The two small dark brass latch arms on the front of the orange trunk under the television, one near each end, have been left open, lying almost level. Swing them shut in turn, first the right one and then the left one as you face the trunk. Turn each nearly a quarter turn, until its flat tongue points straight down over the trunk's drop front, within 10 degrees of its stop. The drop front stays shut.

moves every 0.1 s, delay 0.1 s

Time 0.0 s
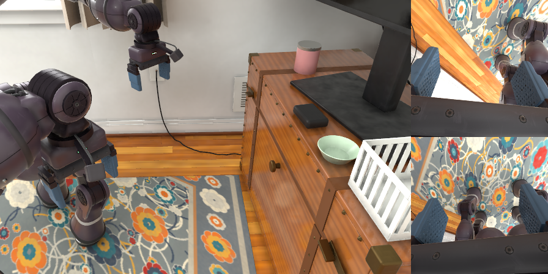C536 R441609355499600500431500427094e385567289 L456611465499600500432500427094e393552522

hold
R499504501e505496495 L499503501e509491507
R498511502501500501500e512493489 L499509501501500501500e523480517
R499515501e516496487 L500513501e532475519
R501512499500500500500e515497489 L501512499500500500500e532476516
R502503498499500499500e512492492 L502506498499500499500e527479512
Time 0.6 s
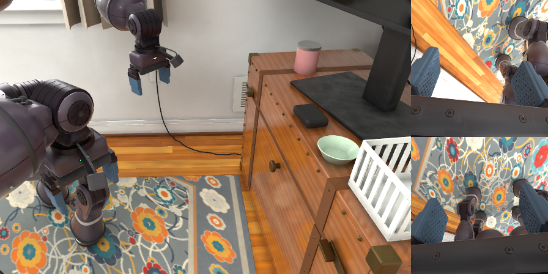C536 R440614356498600501431500427094e389566286 L456615466498600501432500427094e402545527

R502498498e506491496 Le516486507
hold
L499500500
hold
L500500499499500499460
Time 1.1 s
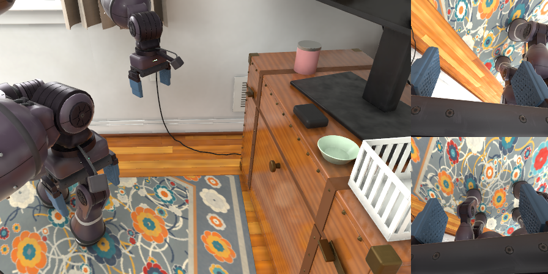C536 R441614355499600500431500427094e392563284 L456616465499600500432500427094e409540530

L504504493496502496460
L508508486493505492460
L514512477489507488500
L518515470485509485500
L521517464482510485465
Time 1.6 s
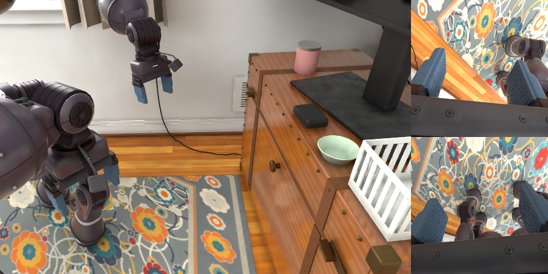C536 R441614355499600500431500427094e392563284 L460620457512598486426500433073e407544529

L522518460481510486500
L524518457480509487500
L526518453479509489500
L529518450478508492500
L530518449478506495500
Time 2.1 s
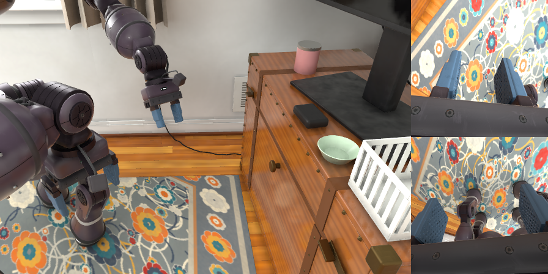C536 R441614355499600500431500427094e392563284 L473630434528581449415496447045e412558523

L531517449478504498500
L531515449479502501500
L532514449480499504500
L532512449480497506500
L534511450480494507500
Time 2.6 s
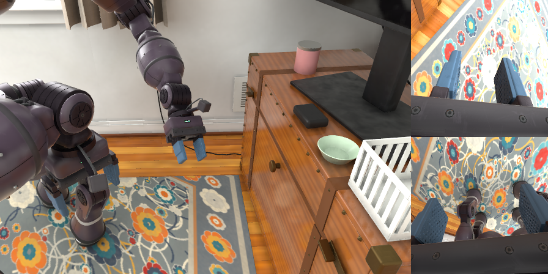C536 R441614355499600500431500427094e392563284 L489639406526556421414476455045e441571512

L536511452480492509500
L535509454481489511500
L535508458482487511500
L531507460482486511500
L531506462482485511500
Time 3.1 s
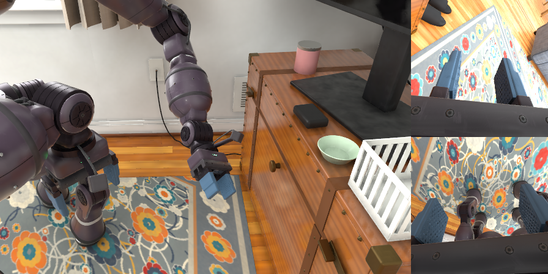C536 R441614355499600500431500427094e392563284 L507644381535530411430445454045e471577490

R500500500 L529506465483484511500
L527505467484484511500
L527504469485483511500
L526504471485482511500
L525504473485481510500
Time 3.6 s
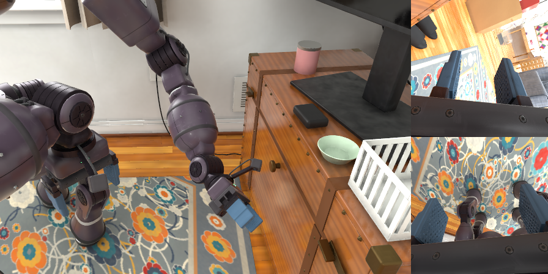C536 R441614355499600500431500427094e392563284 L522647362556513418457420458045e469591468

L524504475486480510500e486520455
L524504476487480510500
L523504477487480510500
L522504478487480509500
L520504480487480509500
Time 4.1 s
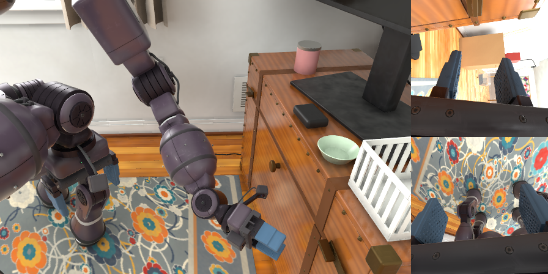C536 R441614355499600500431499427094e392563284 L535649349581506441486405471045e463601443

L516503484490483508500
L511503489493487506500
L506502495496492504500
R500500500 L502501498
hold
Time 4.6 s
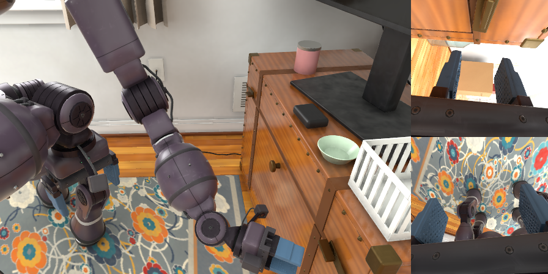C536 R441614355499600500431500427094e392563284 L541650342592508461502401483045e460601423

hold
L510500504501500500481
L520499509
L525498511
L523498511501500500500
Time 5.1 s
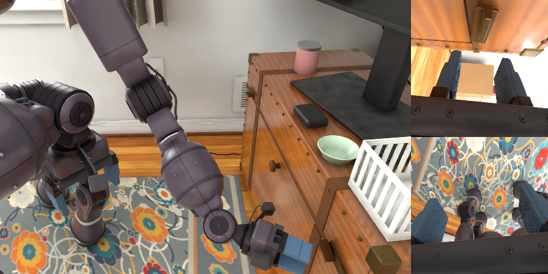C536 R441614355499600500431500427094e392563284 L547650344592509461502402483045e462600422

L520499508
L515499506
L509500504
L505500502501500500500
hold
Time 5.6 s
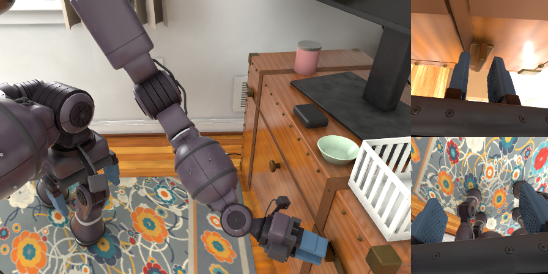C536 R441614355499600500431500427094e392563284 L555649348592509461502402482026e468598422

L501499500
hold
L500500500500500500474
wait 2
L500500500
hold
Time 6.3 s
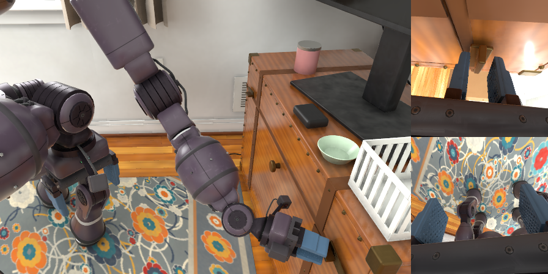C536 R441614355499600500431500427094e392563284 L555649348592509461502402481022e468597422

hold
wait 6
L500498500
hold
hold
L500498500506500501500
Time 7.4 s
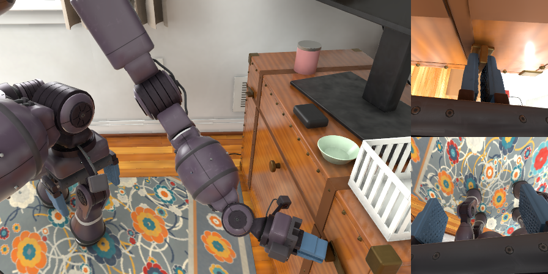C536 R441614355499600500431500427094e392563284 L555650348592510461502402481008e468598422

L500498500513500501500
L500498500516500501500e495503503
L500498500518500502500
L500498500519500502500
L500498500518500501500
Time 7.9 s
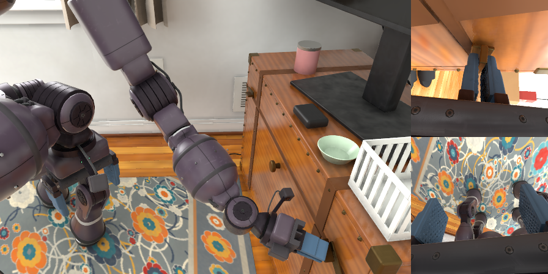C536 R441614355499600500431500427094e392563284 L555650348591523466506411456008e465599423

L500498500518500501500
L500498500519500501500
L500498500519500501500
L500498500519500501500
L501498500519500501500
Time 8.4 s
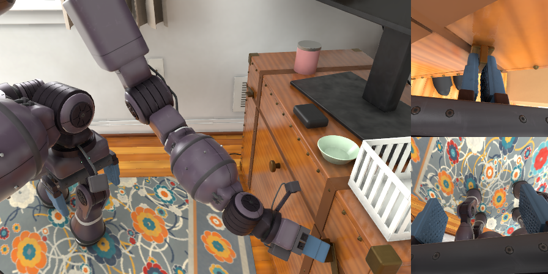C536 R441614355499600500431499427094e392563284 L555650348590537476509432428008e463600420

L501498500519500501500
L501498500519500501500
L501497500519500501500
L501497500519500501500
L501497500519500501500
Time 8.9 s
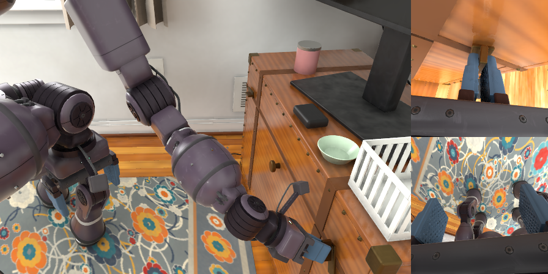C536 R441614355499600500431499427094e392563284 L555651349588547491511462408008e464598416

L501497500519500501500
L501497500519500501500
L501497500516500500500
L501497500512500500500
L501497500507500499500
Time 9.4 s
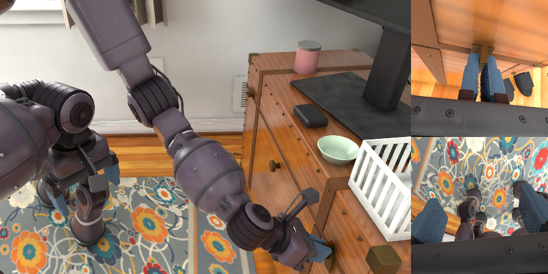C536 R441614355499600500431499427094e392563284 L555651349586551506511493401008e467595410

hold
hold
hold
L500499500500500500500
hold
hold
hold
L500500500
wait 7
L500500500500500500514
hold
hold
hold
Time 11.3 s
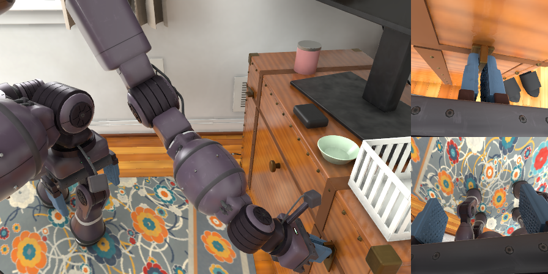C536 R441614355499600500431500427094e392563284 L555651349586551509512497401008e467594408

hold
hold
hold
hold
L487498500501501499523
L474497503
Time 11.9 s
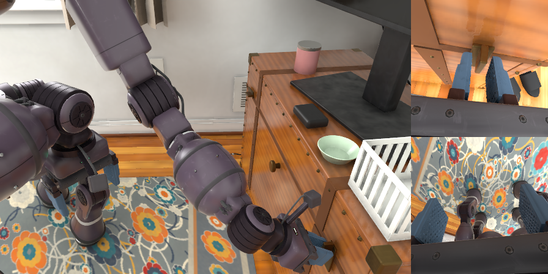C536 R441614355499600500431500427094e392563284 L555651349586551509512497401022e467595408

L464500515502500499500
L463500527504500499500
L467502539509500500500
L474501546514500501500e481511542
L480501550515500501500e486507543
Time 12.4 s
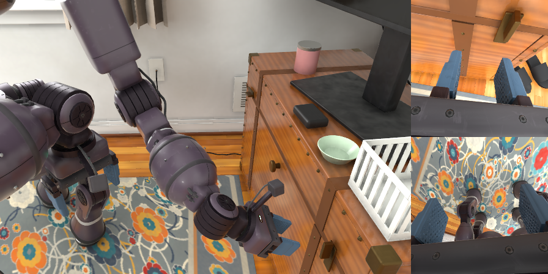C536 R441614355499600500431500427094e392563284 L538650360586550511511504401045e454604424

L485501552514500500500
L488501553513500500500
L490501554513500501500
L492500554512500501500
L493501553512501500500
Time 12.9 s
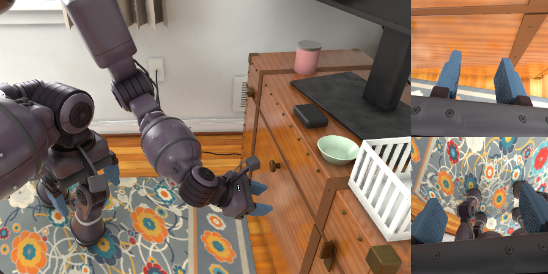C536 R441614355499600500431500427094e392563284 L530650388585547523510530405045e447606447

L494501553511500500500
L494500553511500501500e494491540
L495500553511500501500e495488540
L495501553510500500500
L495501553510500500500
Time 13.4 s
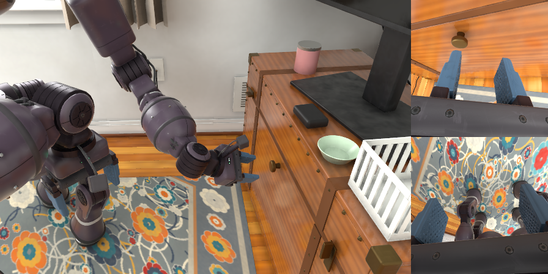C536 R441614355499600500431500427094e392563284 L527650417585542532508549413045e443602469

L495501553511500501500
L497500553511500501500
L496500553510500501500
L496500553510501501500
L495500553511501501500
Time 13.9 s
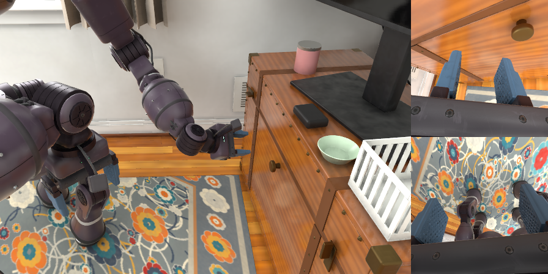C536 R441614355499600500431500427094e392563284 L525650446585536539507565424045e439594488

L496501553511500500500
L496501553511500500500
L495500553511500501500e498481523
L495500553512500501500e499481521
L495500552512500501500e499482518
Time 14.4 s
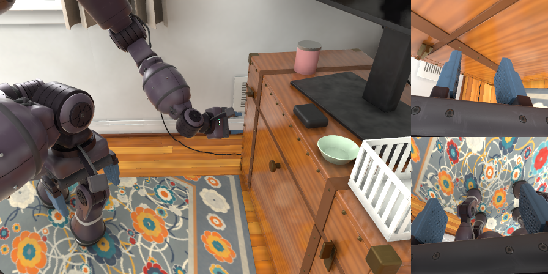C536 R441614355499600500431500427094e392563284 L523650475585528544505579439045e437583502

L495500553513500501500
L495500553514500501500
L495500553515500501500
L495500552515500501500
L495500550516501501500
